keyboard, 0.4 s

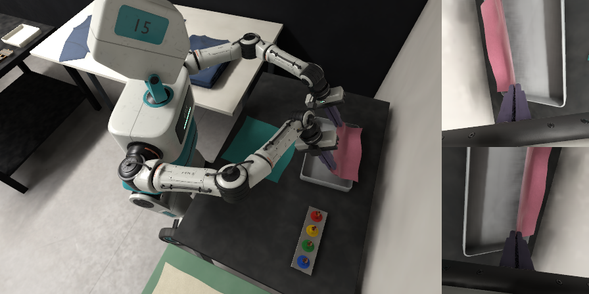R 328 871 477, 52 83 -19, 78 -56 -28, 3. L 397 871 669, 53 83 -19, -78 56 28, 3. Base. Camera 945, -7 83 55, 100 8 0

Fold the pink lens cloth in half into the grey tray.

R> a24 f33 w9 i2 j5 L> a25 f33 w9 i2 j5
